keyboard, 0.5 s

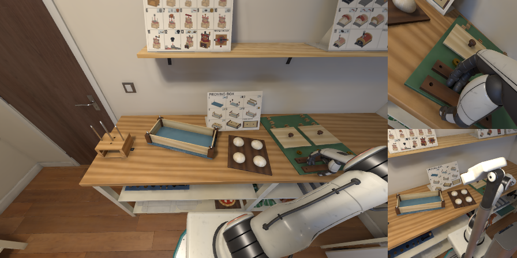R 731 705 395, 0 100 1, -11 -1 99, 46, tips 22 32 177, 34 101 178, 9 98 177, -14 57 94, -30 55 84. Base. Head 0 44. Camera 1615, 0 69 72, 100 0 0

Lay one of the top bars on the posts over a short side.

> r1 x28 thumb 0 12 0 index 0 -10 0 middle -1 -14 -1
